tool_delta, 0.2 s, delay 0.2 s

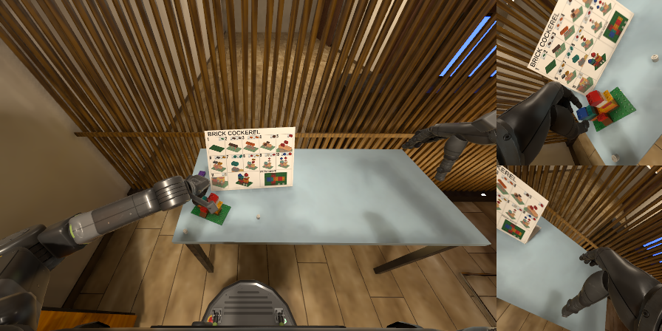R 468 313 316, 0 100 0, 0 0 100, 96, tips 15 -12 123, 21 106 124, 4 106 125, -13 107 122, -28 104 102. L -179 538 340, -20 98 8, -34 1 -94, 16, tips 15 -25 124, 15 -68 126, 6 -44 74, -10 -40 66, -22 -39 59. Base. Head 0 46. Camera 706, 0 73 68, 100 0 0

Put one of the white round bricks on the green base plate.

R500499500 L472574573493456487487t501489497i501512496m501500499r500500498l501499499 B500500500 E500500
